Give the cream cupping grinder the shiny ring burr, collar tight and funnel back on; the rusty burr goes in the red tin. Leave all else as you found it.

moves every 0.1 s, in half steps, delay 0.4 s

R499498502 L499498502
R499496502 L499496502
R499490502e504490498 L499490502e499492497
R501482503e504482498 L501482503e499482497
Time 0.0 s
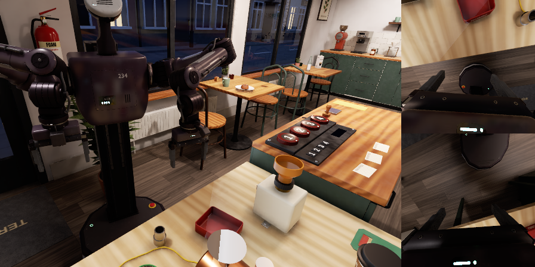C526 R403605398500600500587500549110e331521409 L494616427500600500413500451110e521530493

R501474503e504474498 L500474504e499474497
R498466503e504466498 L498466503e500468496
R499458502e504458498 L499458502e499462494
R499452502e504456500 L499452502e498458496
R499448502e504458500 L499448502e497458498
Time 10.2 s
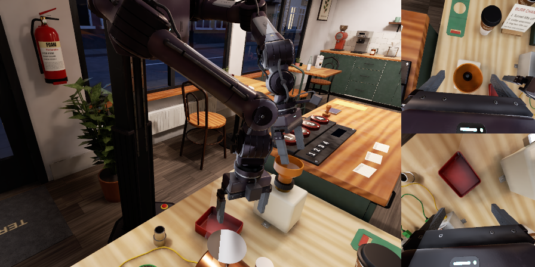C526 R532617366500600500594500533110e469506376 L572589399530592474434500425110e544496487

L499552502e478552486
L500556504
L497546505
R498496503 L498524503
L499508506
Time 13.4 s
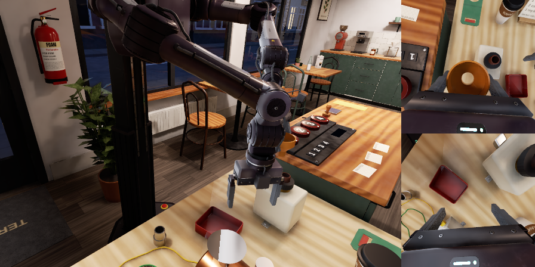C526 R541612374500600500599500510110e473509379 L575596428530592474434500425084e559497510

R530486528500534500500e526552561 L503506575e503496560
R529486529500534500500e527544563 L504502551
R529486529500534500500e524534560 L501500529
R528486527498536499500e523526554 L498498511
R528488527498538499500e520520548
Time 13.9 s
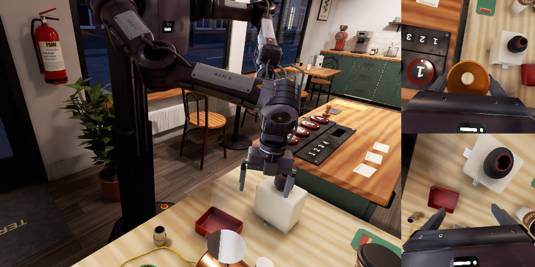C526 R549609382500600500598500479110e476526389 L576597454530592474434500425084e564493534

R530488528498536499500e518514544
R533490530500536500500e518508539
R534492533498536499500e518502532
R535498535498534499500e515498528
R537506535498534499500e518496528
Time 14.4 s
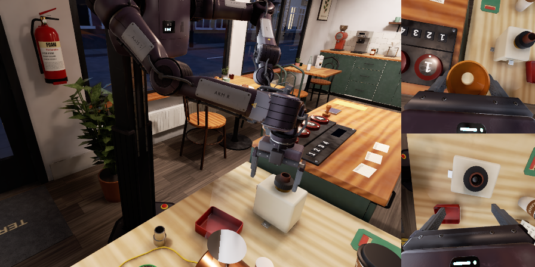C526 R558606390500600500585500447110e481536405 L577598459529592474434500425084e564493541

R529520529498530499500e517494522
R517532518499520497500e510494513
R505536508499512497500e506496509
R497532501e506498506
R497520498500526500500e501506514
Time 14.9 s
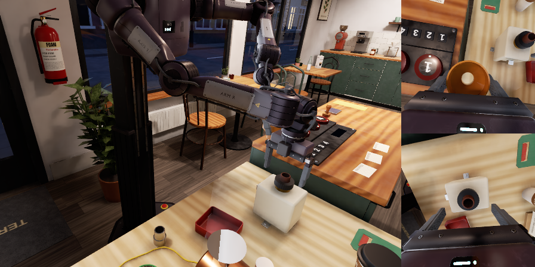C526 R569607399499600500562501422110e485538415 L577598459529592474434500425084e564493541

R498508499500568500500e493518534
R496500502499596497500e496520540
R495496504498606499500e507502537
R494496501500582500500
R496496500500538500500
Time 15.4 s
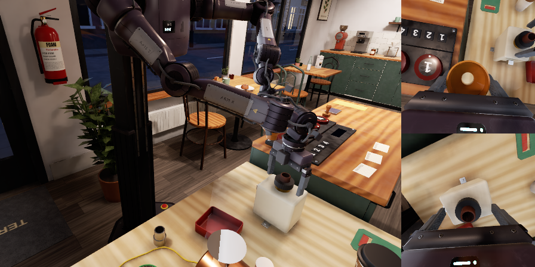C526 R571616400499600500543500410110e485540419 L577598459529592474434500425084e564493541

R496498500498510499500
hold
R496498500
hold
hold
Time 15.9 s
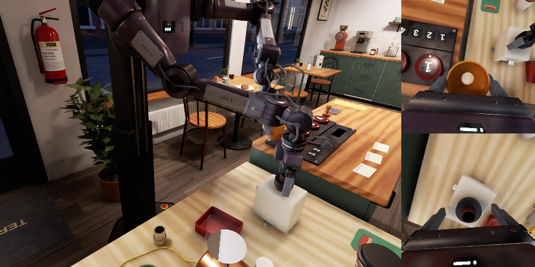C526 R571615401500600500478500403110e485543427 L577598460529592474434500425084e564493541

L497498498
hold
hold
hold
R496498500500500500460
R496498500500500500460
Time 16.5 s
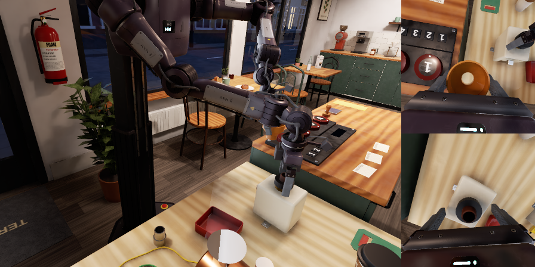C526 R571616401500600500478500403110e484543427 L577598459529592474434500425084e564493541

R496496500500500500460
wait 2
R494498501500500500460
R494498501500500500460
R496498500500500500460
R496498502500500500460
R496498502500500500490
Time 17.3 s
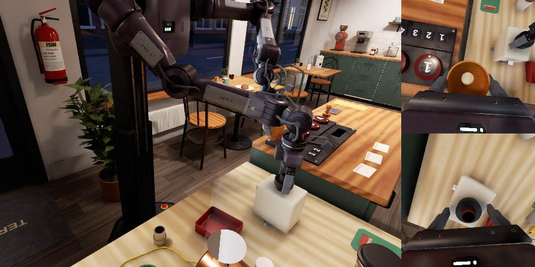C526 R571615401500600500478500402082e485543427 L577598459529592474434500425084e564493540

R496498502500476500490e512488503
R496498502500430500490
R498498503500400500500
R496498502500392500500
R496498502500392500500
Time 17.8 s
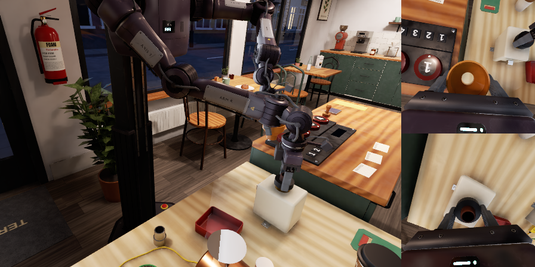C526 R570615400500600500480500402058e485543427 L577598459529592474434500425084e564493540

R498498503500390500500
R498498503500392500500
R497498505500392500500
R497498505500392500500e521468470
R495498504500392500500
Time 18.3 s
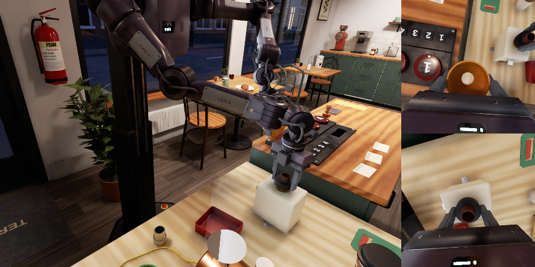C526 R570615400500600500568500427058e483544424 L577598459529592474434500425084e564493540

R495498504500392500500
R495498504500392500500
R495498504500392500500
R495498504500392500500
R495498504500392500500
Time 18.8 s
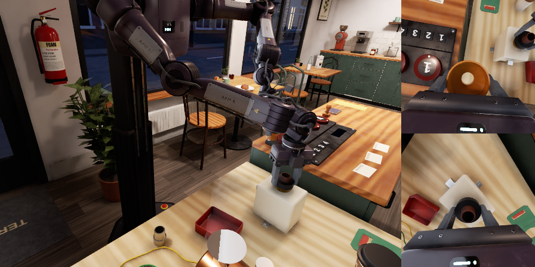C526 R571615400500600500598500522058e486539418 L577598459529592474434500425084e564493540

R495498504498392499500
R493498503498392499500
R493498503500392500500e514480504
R493498503500394500500e507492504
R494498501498394499500e507492504
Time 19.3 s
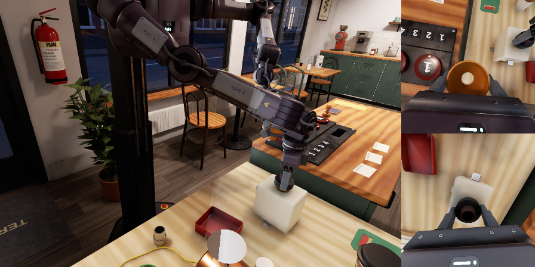C526 R571615400500600500530500595058e491530413 L577597459530592474434500425084e564493541

R494498501498392499500e507492504
R494498501498392499500e502496501
R494498501498392499500e501500503
R494498501498392499500e506496506
R496498500498392499500e505494503
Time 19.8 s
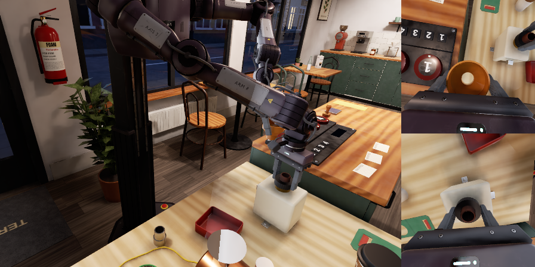C526 R571615401500600500433500574058e493526413 L577598459529592474434500425084e564493541

R496498500500392500500e502500504
R496498500500392500500e501500503
R496498500500392500500
R497498501500392500500e505492503
R497498501500392500500e500498500
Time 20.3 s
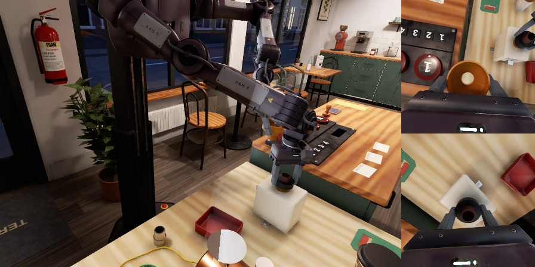C526 R571615401500600500402500479058e494526413 L576597459529592474434500425084e564493540

R497498501500392500500e505494503
R497498501500390500500
R497498501500416500500e505494503
R497498501500460500500
hold
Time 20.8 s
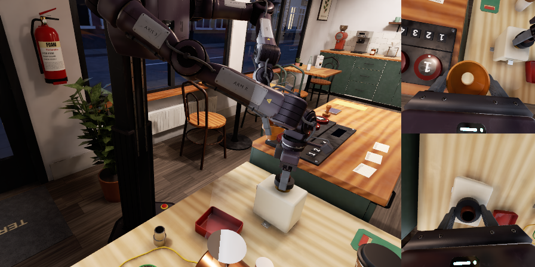C526 R570615400500600500468500405058e493526413 L576597459530592474434500425084e564493540

hold
R497498501500502500515
hold
hold
hold
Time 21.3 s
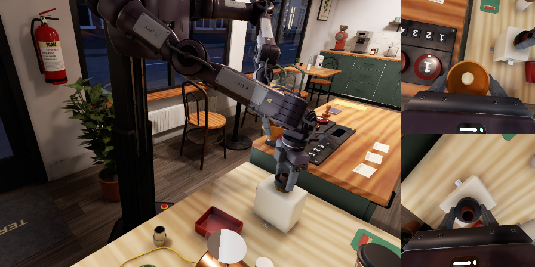C526 R570615400500600500518500402058e493526413 L576597459530592474434500425084e564493540

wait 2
R494494501499508497500
R492494502499548497500
R492496502500588500500
R493496500500604500500
R493498503500608500500
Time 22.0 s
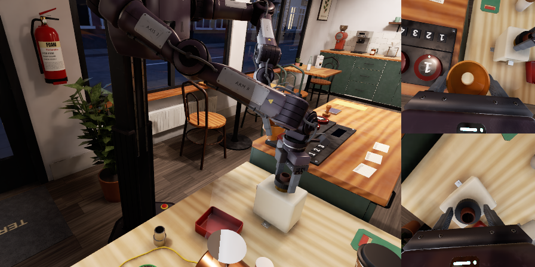C526 R571615400499600500517500401073e494526413 L577598459529592474434500425084e564493540

R494498501500608500500e484528514
R494498501501608498500
R494498501501608498500
R494496501500608500500
R494496501500608500500
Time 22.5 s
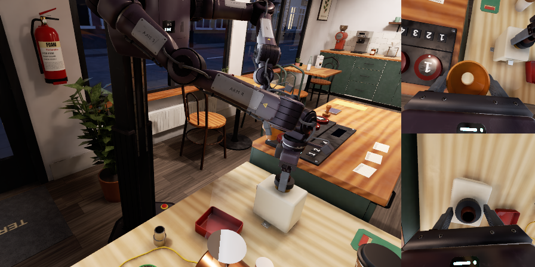C526 R571615400500600500444500417073e490532414 L577597459529592474434500425084e564493541

R496498502500608500500
R496498502500606500500
R496498500497606501500
R496498500497608501500
R497498501500608500500
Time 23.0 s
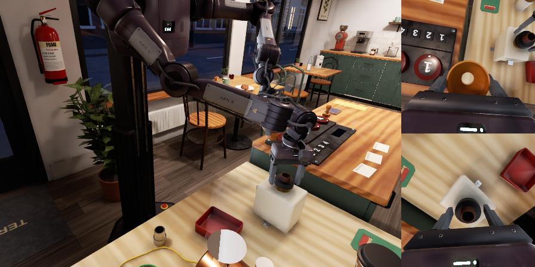C526 R571615400500600501400500508073e485541419 L577597459529592474434500425084e564493540

R497498501500606500500
R496498500500606500500
R497496498498608499500
R496496500498608499500e530472516
R496498500500606500500
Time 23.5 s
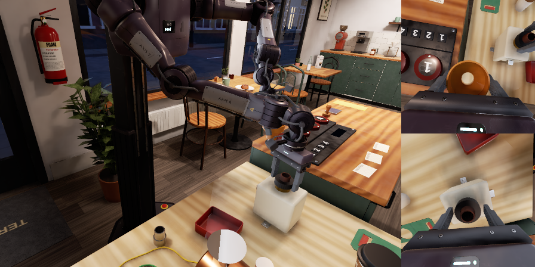C526 R571615401500600500457500590073e484543425 L577598459529592474434500425084e564493540

R494498501500606500500e525474506
R494496501500608500500e510490499
R494498499500608500500e506494494
R492498498500608500500e506492494
R494498499500608500500e506492494
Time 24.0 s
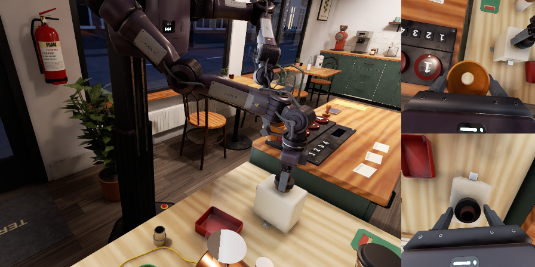C526 R571615400500600500556500583073e489539430 L577597459529592474434500425084e564492540

R496498500500608500500e508490495
R496496500500608500500e507492497
R496496500500608500500e505492496
R496498500500608500500e505492496
R493498500501608498500e505492496
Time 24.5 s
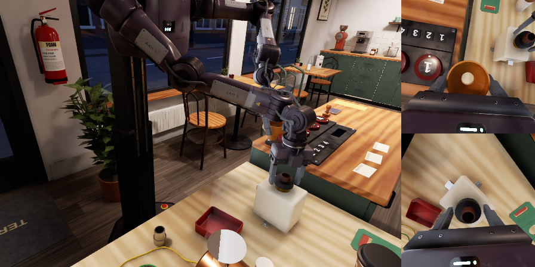C526 R571615401500600500600500494073e489539430 L577597459529592474434500425084e564493540

R494496501499610497500e507492500
R496496500500610500500e507490497
R496498500500600500500e506494494
R494498499500562500500
hold
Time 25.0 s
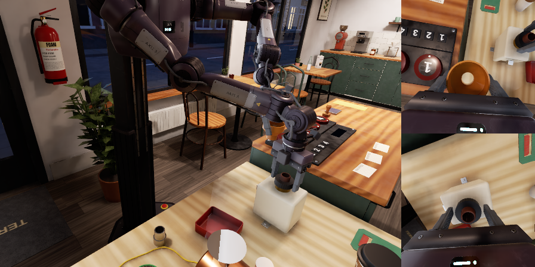C526 R571615401500600500546500411073e489539430 L577598459529592474434500425084e564493540

R496496500
hold
hold
hold
R494496499
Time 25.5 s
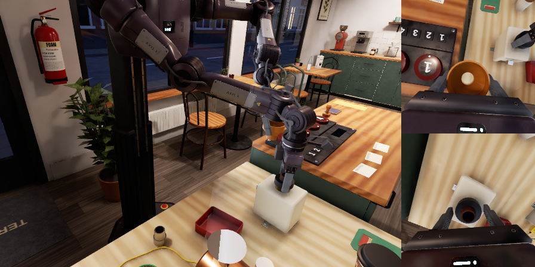C526 R571615401500600500478500403073e490539431 L577598459529592474434500425084e564493540

R492496498
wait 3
R494498501500500500460
R496498500500500500460
R496498500500500500460
hold
hold
R496496500498500499460
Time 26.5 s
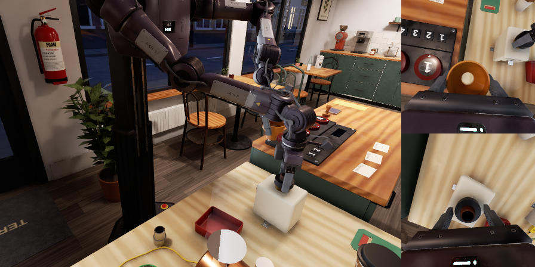C526 R570615400500600500478500402073e489539431 L577598459529592474434500425084e564493540

R494496499498500499490
R494496499500500500490
R494496499500476500490
R494496499498432499500
R496496500498402499500e481514481
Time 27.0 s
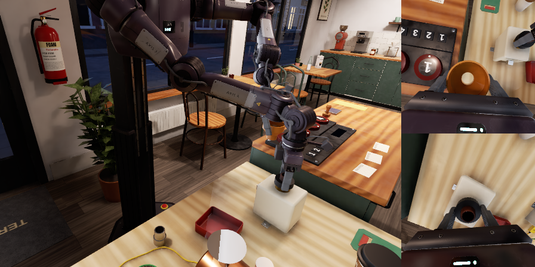C526 R570615400500600500478500402058e490539431 L577598459529592474434500425084e564493540

R496496500500392500500
R496496500500390500500
R496496500500390500500
R494496501500392500500
R494496501500392500500
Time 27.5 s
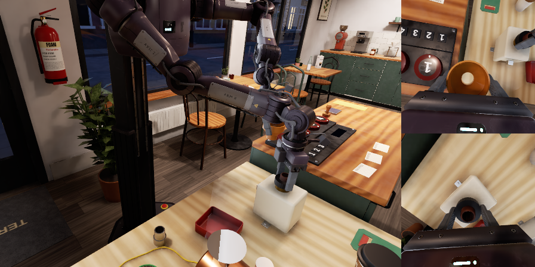C526 R570615400500600500522500402058e486542429 L577597459529592474434500425084e564493540

R494496501500390500500
R494496501500390500500
R493496500500392500500
R493496500500392500500
R493496500500392500500e522466469
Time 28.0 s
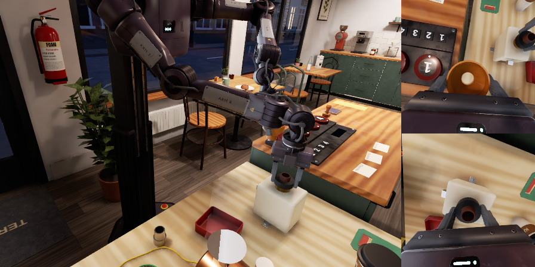C526 R571615400500600500595500470058e484543424 L577598459529592474434500425084e564493540

R493496500500392500500
R493496500500392500500
R493496500500392500500
R493496500500392500500
R493496500500392500500
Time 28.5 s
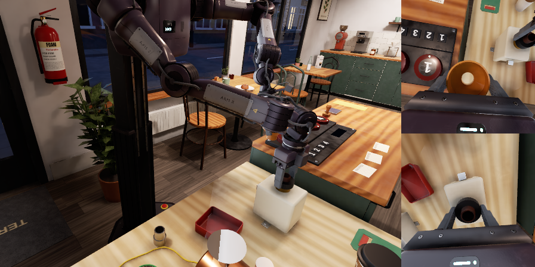C526 R571615400500600500574500568058e485539418 L577598459529592474434500425084e564493541

R493496500500392500500
R493496500500392500500
R491496499500392500500e517474503
R491496499500392500500e511484505
R492496498500392500500e507492504
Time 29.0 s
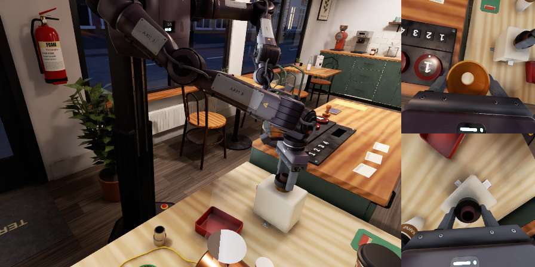C526 R571615400500600500478500598058e491530413 L577598459529592474434500425084e564493541

R492496498500394500500e505496503
R494496499500394500500e507492504
R494496499500392500500e507492504
R494496499498392499500e505494503
R494496499498392499500e505492503
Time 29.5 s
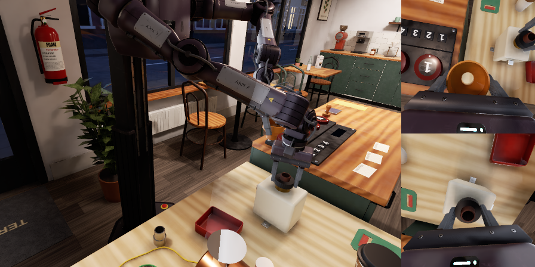C526 R571615401500600500405500530058e493526412 L577598459529592474434500425084e564493540

R494496499500392500500e505494503
R494496499498392499500e502500504
R494496499498392499500e505494503
R494496499498392499500e507492504
R496496500498416499500e505494503
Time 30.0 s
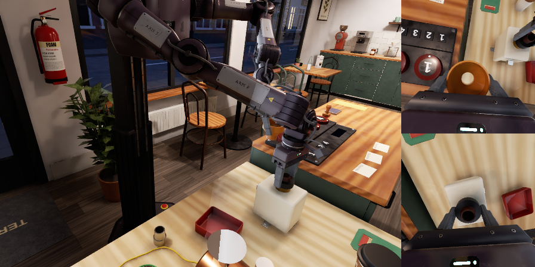C526 R571615401500600500426500433058e493525412 L577598459529592474434500425084e564493540

R496496500498460499500
hold
hold
R496496500498502499515
hold
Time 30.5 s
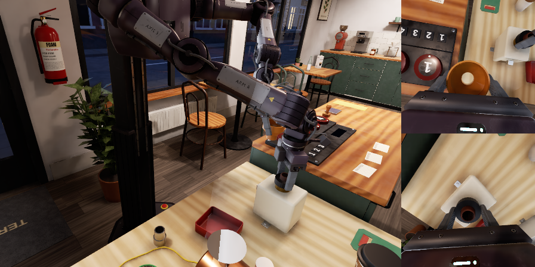C526 R570615400500600500513500401058e494525412 L577598459529592474434500425084e564493540

hold
hold
R492498502500508500500
R492498502500546500500
R493496503500586500500
R493496503501604498500
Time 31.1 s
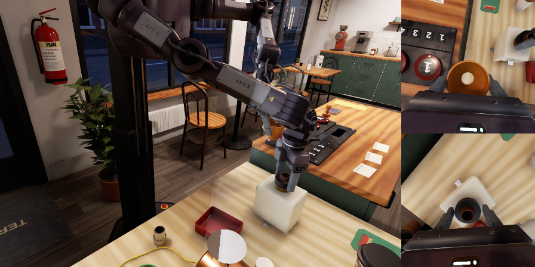C526 R571614400500600500517500401073e494525413 L577598459529592474434500425084e564493540

R493498500501608498500e484528507
R493498500500608500500
R493498503500608500500
R496496502500608500500
R494496501500608500500
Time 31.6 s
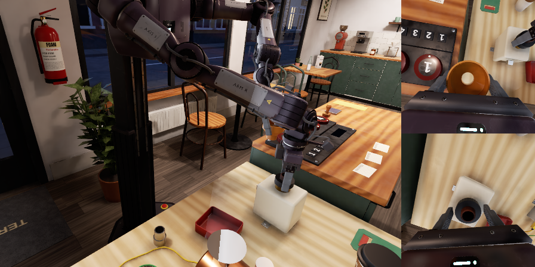C526 R571614400500600500462500407073e492529413 L577598459529592474434500425084e564493540

R496498502500608500500
R494498501500608500500
R494496501498608499500
R496498502498606499500
R497498501500606500500
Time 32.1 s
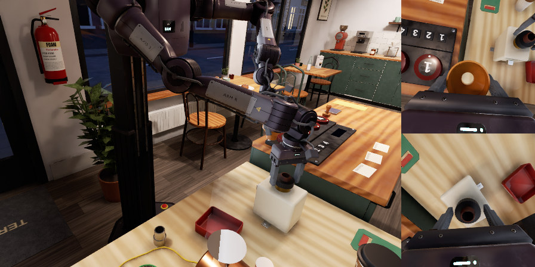C526 R570614400500600500401500487073e486538417 L577598459529592474434500425084e564493540

R496498500500606500500
R497498501500606500500
R496498500500608500500
R496498500500608500500
R496498500500608500500
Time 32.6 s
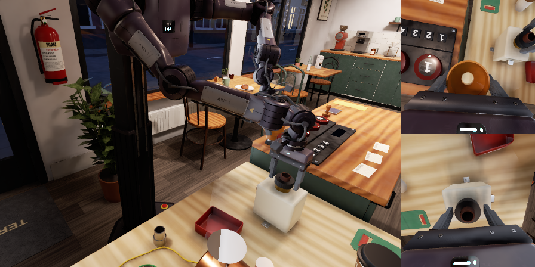C526 R570614400500600500439500579073e483543423 L577598459529592474434500425084e564493540

R496498500500606500500
R496498500500606500500e533470515
R496496500499608502500e531470510
R494496501499608502500e518480502
R496496500498608499500e507490497
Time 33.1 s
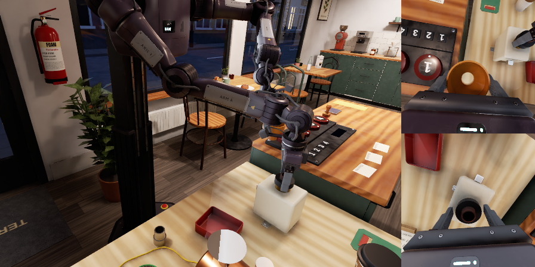C526 R570614400500600501538499593073e485543428 L577598459529592474434500425084e564493540

R494498499500608500500e505492496
R494498499500608500500e508492495
R496498500500608500500e505492496
R496498500500608500500e505492496
R494498499500608500500e507492497
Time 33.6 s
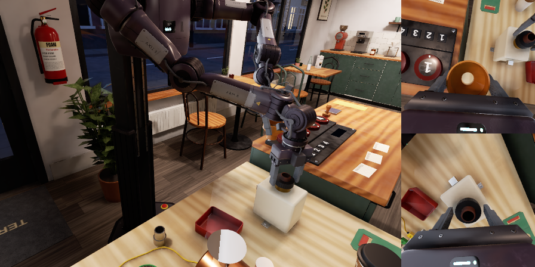C526 R571614401500600500599500515073e489539431 L577598459529592474434500425084e564492540

R496496500501608498500e505494496
R496496500501608498500e507492497
R494498499500608500500e507490497
R494498501500602500500e505492496
R494498501500562500500
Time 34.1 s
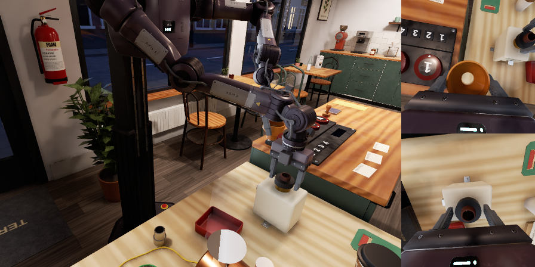C526 R570615400500600500563500422073e489539430 L577598459529592474434500425084e564493540

R496498500500520500500
R496496500
hold
R494498499498500499460
R494498499498500499460
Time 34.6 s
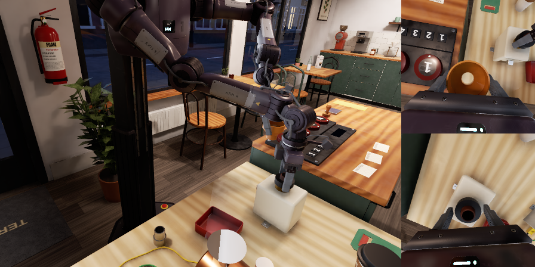C526 R570615400500600500479500402073e489539431 L577598459529592474434500425084e564493540

R494496501500500500460
R496496500500500500460
R496498500500500500460
R496498500500500500490
R496498500500492500490
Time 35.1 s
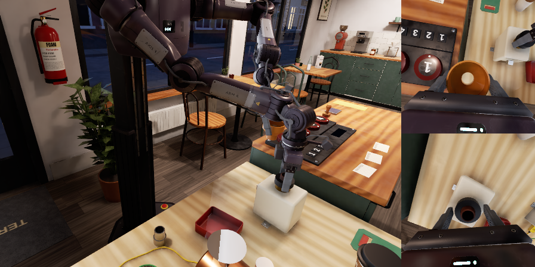C526 R570615400500600500478500403070e489539431 L577598459529592474434500425084e564493540

R496496500500454500490
R496496500500412500500e484514483
R496496500500394500500
R496496500500392500500
R496496500500392500500
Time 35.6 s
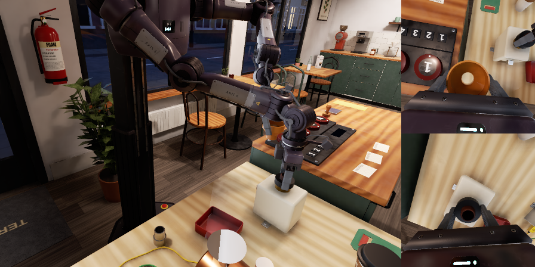C526 R570614400500600500480500402058e489539431 L577597459529592474434500425084e564493540

R496496500500392500500
R494496501500392500500
R494496501500392500500
R494496501500392500500
R494496501500392500500
